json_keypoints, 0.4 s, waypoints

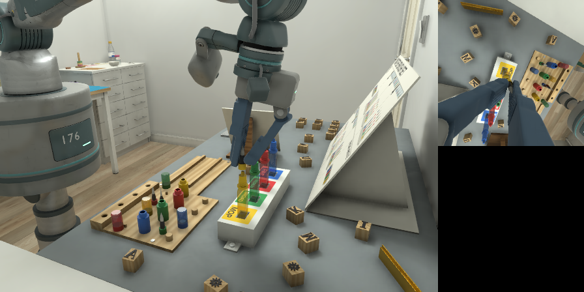R 739 -161 140, -18 -1 -98, -98 -7 18, 7. Base. Camera 915 -613 336, -40 85 -34, 91 42 -2
{"arm": {"points": [760.7, -159.5, 258.0, 752.2, -160.2, 137.5, 725.4, -162.0, 142.5]}, "base": [0.0, 0.0, 0.000]}

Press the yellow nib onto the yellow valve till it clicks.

{"arm": {"points": [760.0, -156.8, 257.3, 750.2, -157.0, 137.0, 725.9, -158.5, 141.5]}, "base": [0.6, -0.6, 0.001]}
